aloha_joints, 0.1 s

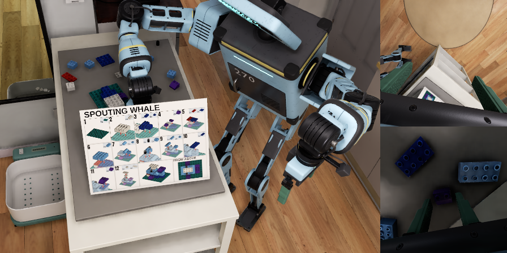R joints -49 134 64 107 96 -73 -139, 487 -244 50, -1 0 -100, -28 96 0, 43. L joints 151 34 -106 44 107 -114 -86, 583 396 380, 0 0 -100, 100 -10 0, 110. Torso joints 414. Base. Camera 1285 542 1296, -55 -39 -74, -63 77 6
[2.634, 0.597, -1.843, 0.776, 1.869, -1.985, -1.495, 1.00, -0.856, 2.331, 1.112, 1.867, 1.677, -1.275, -2.424, 0.39, 0.414, 0.000, 0.000, 0.000]

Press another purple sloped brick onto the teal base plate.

[2.634, 0.596, -1.844, 0.775, 1.869, -1.985, -1.496, 1.00, -0.873, 2.336, 1.100, 1.862, 1.661, -1.254, -2.420, 0.39, 0.414, 0.000, 0.000, 0.000]
